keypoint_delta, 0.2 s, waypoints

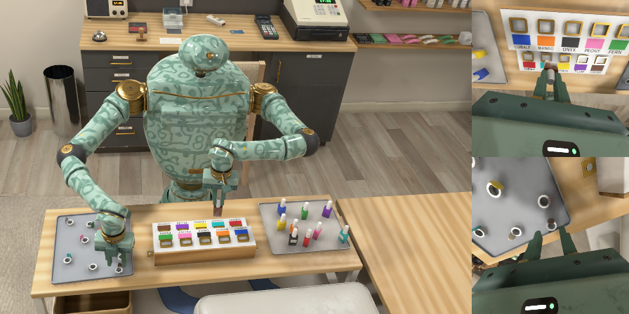R -258 1213 945, 1 100 -1, 100 -1 -3, 34. L 46 1101 1133, 1 100 0, -100 1 1, 14. Base. Camera 1268, 6 62 78, 100 -9 0

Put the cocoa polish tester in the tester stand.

R500500500500500500500500500 L408507487510500497482501502 B500500500
